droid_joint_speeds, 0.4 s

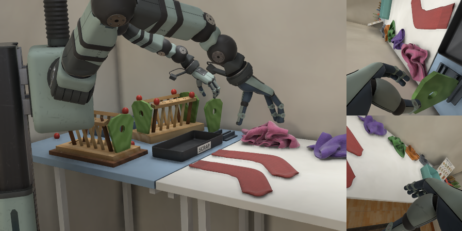R joints 164 50 12 111 39 -7 -42, 502 -357 252, -1 0 -100, 100 0 -1, 81, tips 13 -10 103, 18 89 104, 3 90 105, -11 90 102. L joints 128 37 0 68 -16 -26 -86, 638 425 180, 33 28 -90, -63 78 1, 39, tips 13 -14 105, 20 -65 106, 5 -65 105, -8 -34 55. Torso joints 724. Base. Camera 8 -1468 531, 24 95 -21, 97 -25 -4

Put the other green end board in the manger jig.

[0.00, 0.00, 0.00, 0.00, 0.00, 0.00, 0.00, 0.00, 0.000, 0.000, 0.000, 0.000, 0.000, 0.000, 0.000, 0.000, 0.000, 0.000, 0.000, 0.000, -0.20, 0.02, 0.09, -0.15, -0.06, -0.01, 0.02, 0.63, 0.000, -0.013, 0.000, 0.000, 0.015, 0.000, 0.000, 0.013, 0.000, 0.000, 0.000, 0.000, 0.000, 0.000, 0.000, 0.000]
